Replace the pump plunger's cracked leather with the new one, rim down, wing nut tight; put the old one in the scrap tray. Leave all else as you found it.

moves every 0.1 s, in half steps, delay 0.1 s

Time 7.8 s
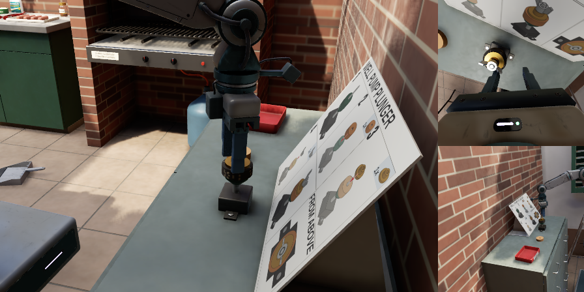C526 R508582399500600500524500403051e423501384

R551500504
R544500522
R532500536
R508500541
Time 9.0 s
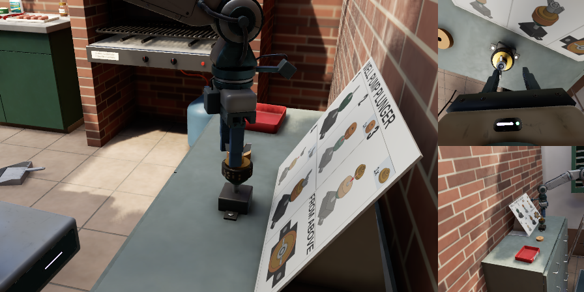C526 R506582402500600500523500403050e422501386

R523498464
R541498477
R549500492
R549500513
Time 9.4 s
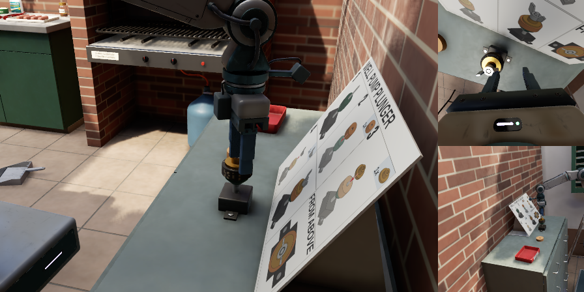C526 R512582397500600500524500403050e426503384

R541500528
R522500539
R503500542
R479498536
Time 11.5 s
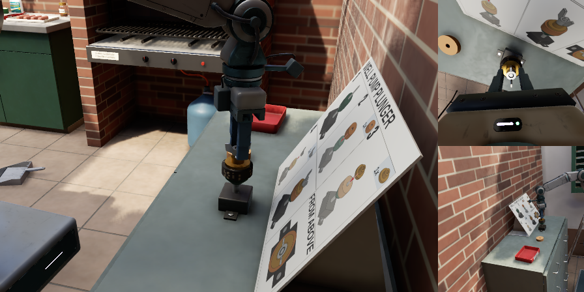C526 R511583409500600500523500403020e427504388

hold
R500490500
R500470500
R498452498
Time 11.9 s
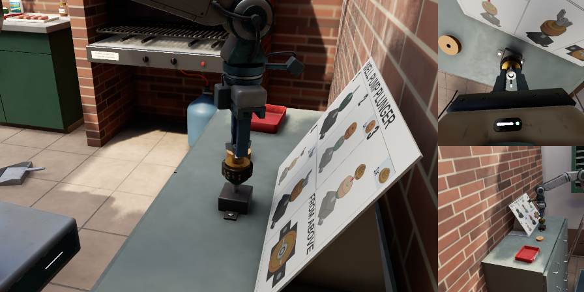C526 R511581409500600500523500403020e427504388

R498444498
R493456497
R483482495
R464510489
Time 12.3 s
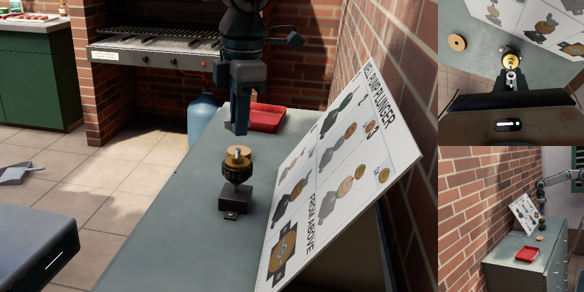C526 R510571409500600500523500403020e425503387

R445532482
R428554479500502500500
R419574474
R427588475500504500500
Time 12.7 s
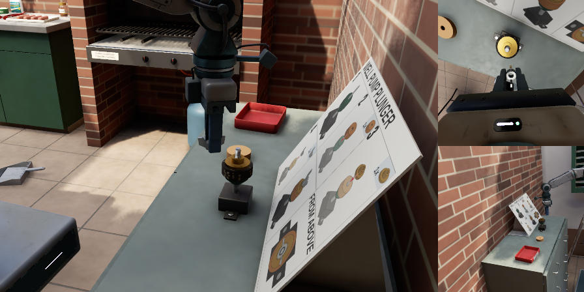C526 R497580405500600500522500403020e415498385

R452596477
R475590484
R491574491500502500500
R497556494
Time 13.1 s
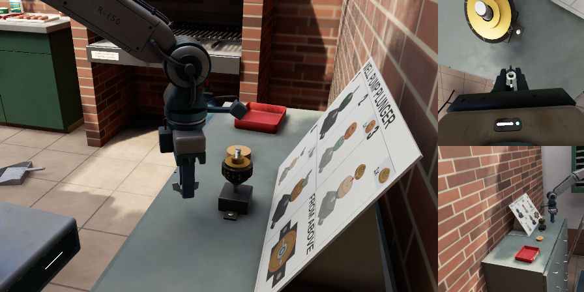C526 R488600400500600500521500402020e411497384

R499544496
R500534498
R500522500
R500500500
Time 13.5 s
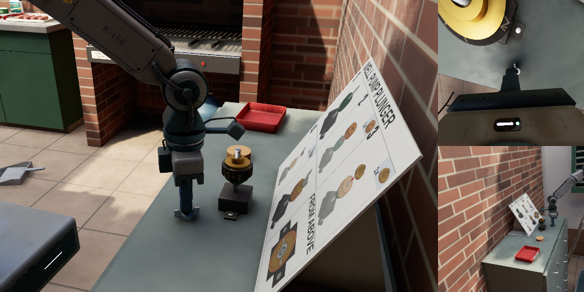C526 R487607400501600500520500402000e416498384

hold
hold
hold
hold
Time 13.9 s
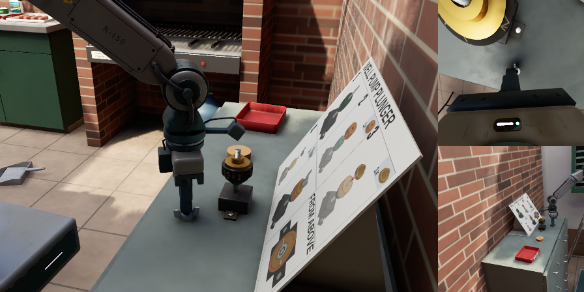C526 R487607400500600500520500402000e415499384

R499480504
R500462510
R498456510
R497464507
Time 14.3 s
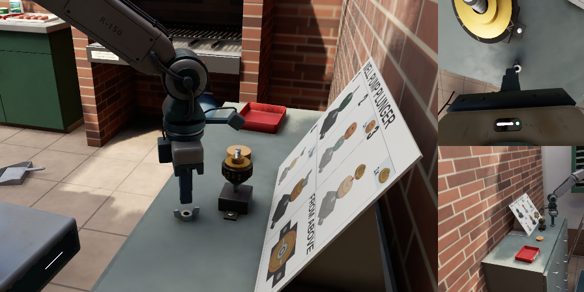C526 R487602401500600500520500402000e413498384

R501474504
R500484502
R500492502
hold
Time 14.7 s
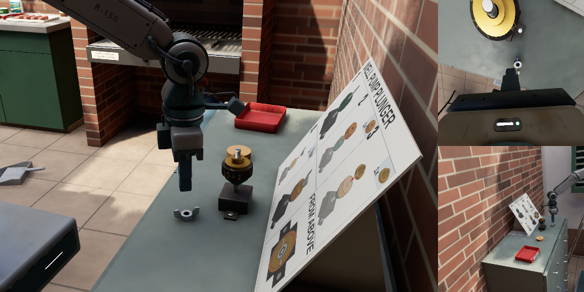C526 R487597402500600500520500402000e410497384

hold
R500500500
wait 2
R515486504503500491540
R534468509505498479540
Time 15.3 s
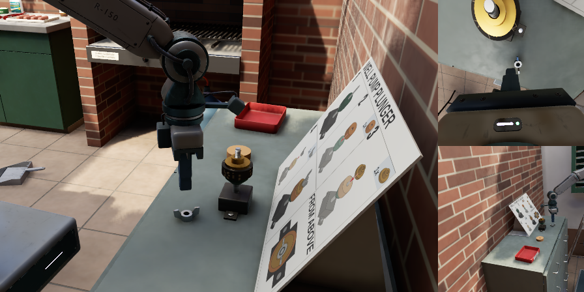C526 R487597402501600500520500402000e410497384

R551452514507498467540
R564442518508498460500
R566438520508498458500
R562446519508496460500
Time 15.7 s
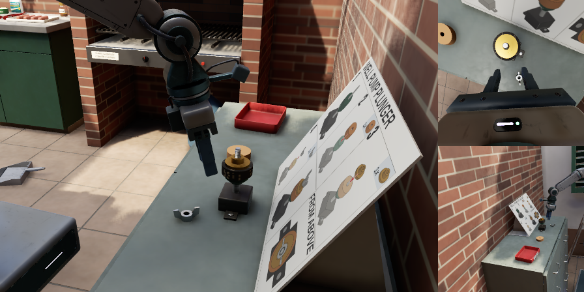C526 R499585406526596506522500402046e405495383

R553470516507498469500
R544496511505498479500
R533518507502498490500
R523528505501500496500
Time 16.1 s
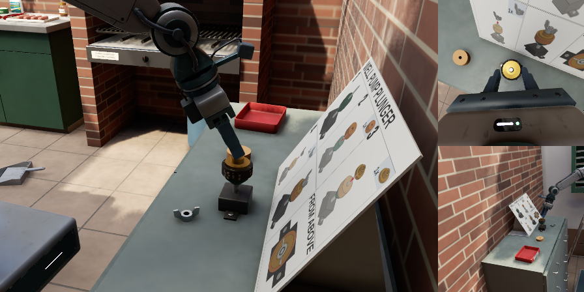C526 R510581409544589511524500403046e403495383

R512524502
R506516501
R502508500
hold
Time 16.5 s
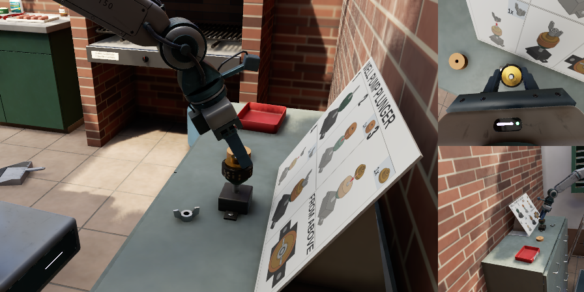C526 R513585410545588511523500403046e408496383

hold
R500500500
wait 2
R500500500500500500460
R500500500500500500460
R500500500500500500460
R500500500500500500490
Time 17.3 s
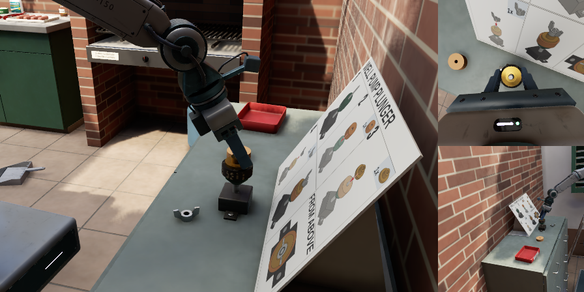C526 R513586409545588511523500403044e408496383

R500488500500500500490
R500468500500500500490
R498452500
R498442498
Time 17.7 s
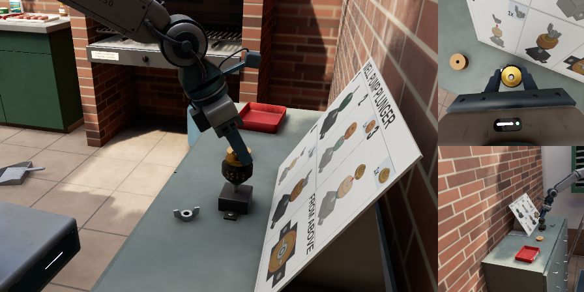C526 R513583410545589511523500403044e407496383

R500442498
R502444500
R507462495500502500500
R518488485500504500500
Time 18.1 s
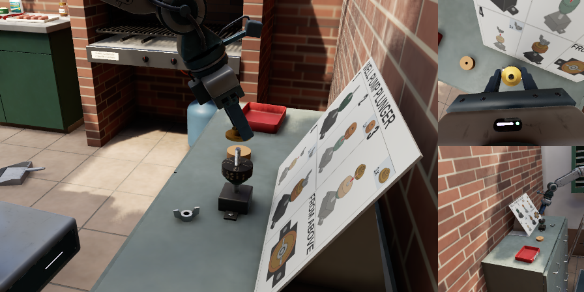C526 R513570409545588511523500403044e403495382

R532516473500506500500
R544538461500510498500
R541552453500512498500
R522556448500512500500
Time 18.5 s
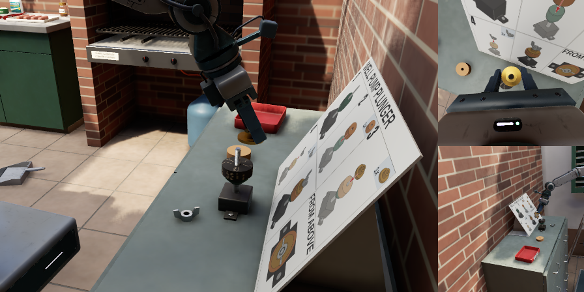C526 R519573404546588509518500402044e408496382

R489554443500514500500
R452552441500514500500
R428548442500512498500
R420544444500510500500
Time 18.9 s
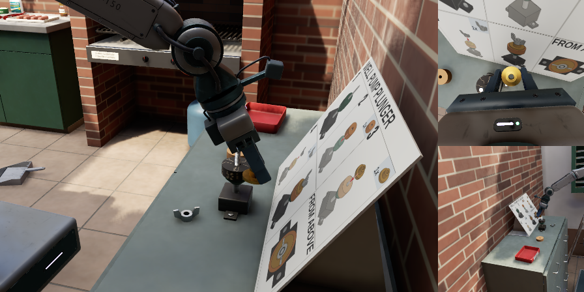C526 R518585392547588504509500400044e410497381

R432542454500508502500
R453542469500506502500
R473544484
R489546494
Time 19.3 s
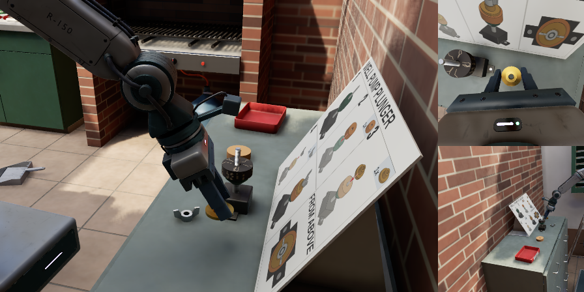C526 R504595382547588501502500400044e402495379

R498546498
R500542500
R500532500
R498520500
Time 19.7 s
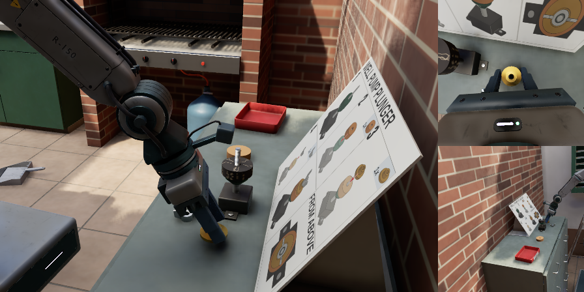C526 R503604381547589501502500400044e407496379

R498512500
R500506500
hold
R500500500
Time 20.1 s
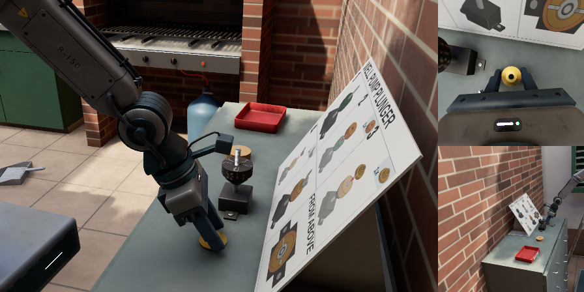C526 R502608381547588501502500400044e409496379

hold
hold
R500500500500500500526
hold
hold
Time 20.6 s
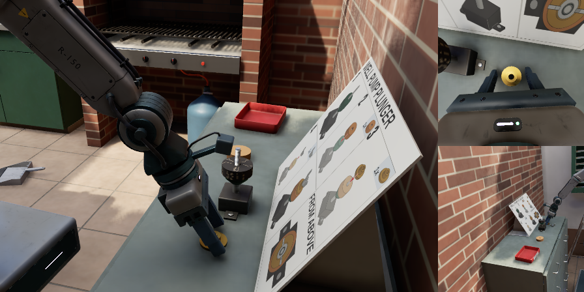C526 R503608381547588501502500400070e409496379

hold
R498488500
R497466505500500498500
R487450518499496496500
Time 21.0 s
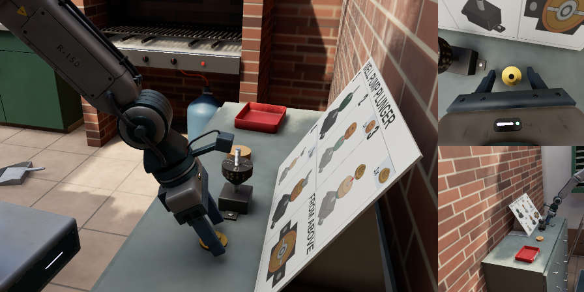C526 R502606381547588501502500400070e409496379

R473444537501490494500
R474442557501486492500
R487438571501482492500
R508440578501482492500
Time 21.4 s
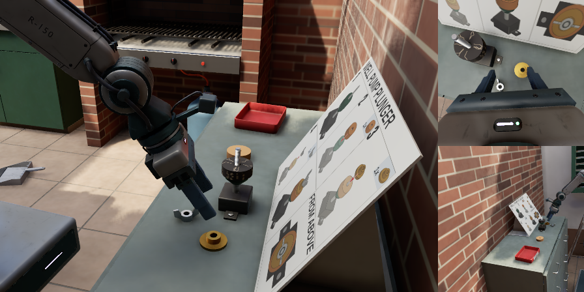C526 R498593391551586505510500401070e396494379

R534446576502484490500
R548466563503486491500
R548492545501490496500
R541514528500494498500
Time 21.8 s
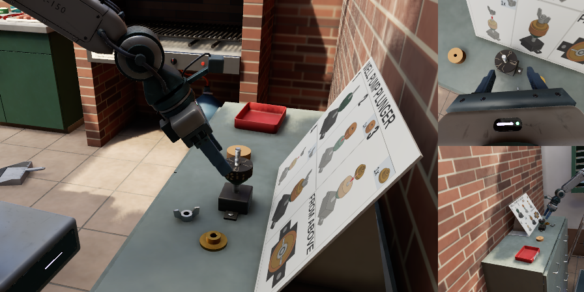C526 R505584406555582512522500402070e395493381

R531526517
R522526509
R512518502
R506510501
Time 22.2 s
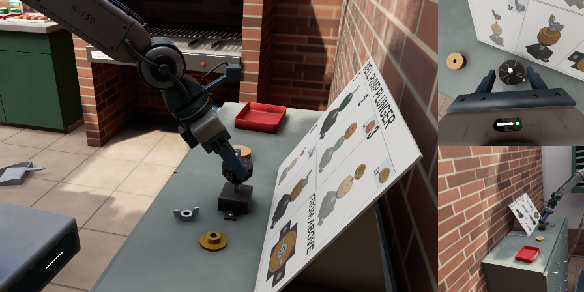C526 R511589409555582513523500403070e404495382

R504504499500500498500
R502502500
hold
hold
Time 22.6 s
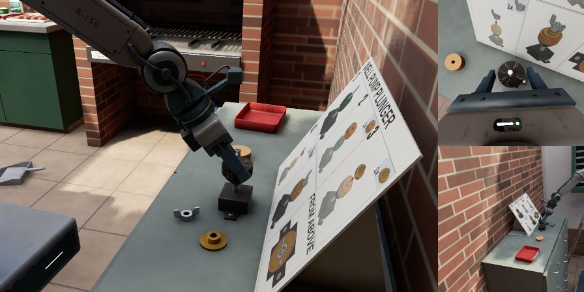C526 R512590409556582513523500403070e405495383

R500500500500500500460
R500500500500500500460
R500500500500500500460
R500500500500500500490
R500496500500500500490
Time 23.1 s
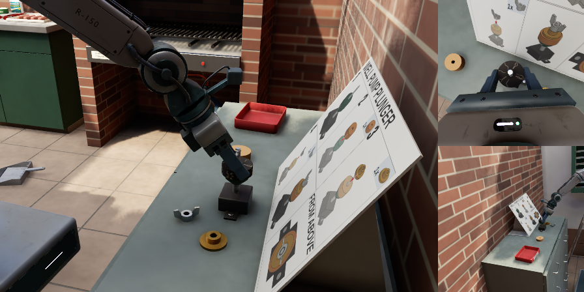C526 R512590409556582513523500403055e405495383

R500478500502500500490
R500458498
R500442500500500500500
R501438504
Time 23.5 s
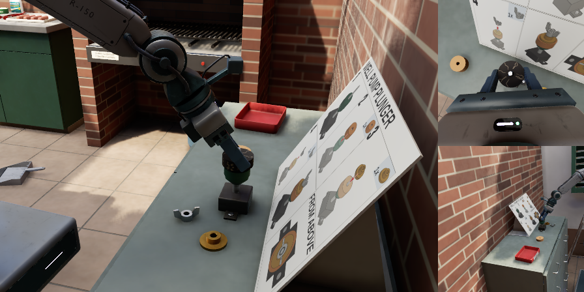C526 R512585409556582514523500403055e403495382

R504448514500498500500
R511462529500496500500
R520484553500494500500
R530502576500490500500
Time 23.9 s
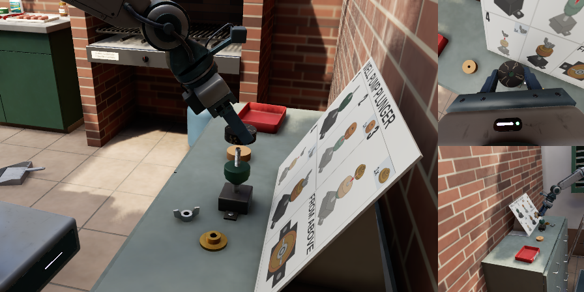C526 R513574414556582515525500403055e400494382

R537514597500486500500
R541516609500486500500
R542516615500486498500
R540516617500486498500
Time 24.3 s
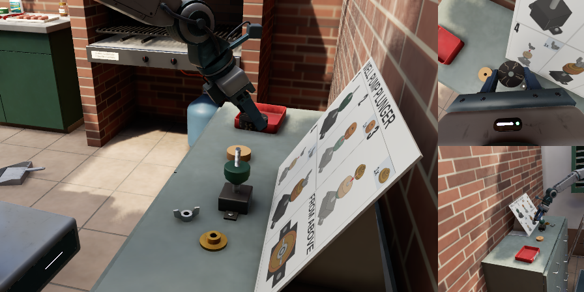C526 R521577436553582519534500406055e412498388

R536518616502484500500
R534518616502484500500
R532518616502484498500e554542560
R527518621500484498500e550548563
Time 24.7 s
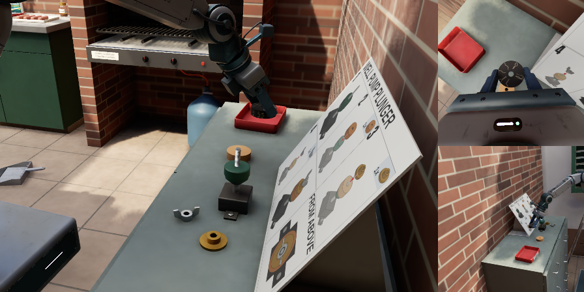C526 R529581461551582526545500411055e426505398

R523518622500482498500e552552559
R521520620502482500500
R517520621502482500500
R514520619500482498500
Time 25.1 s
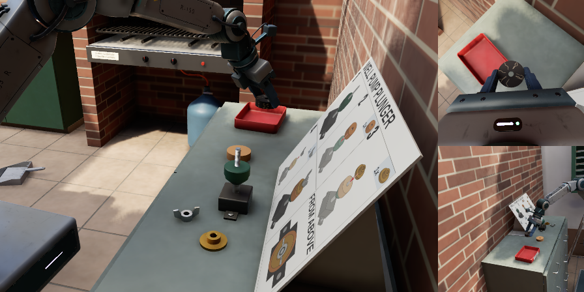C526 R533585488547582532556500417055e438517412

R510520606500484498500
R510522588502486500500
R505528560502490500500
R503534534
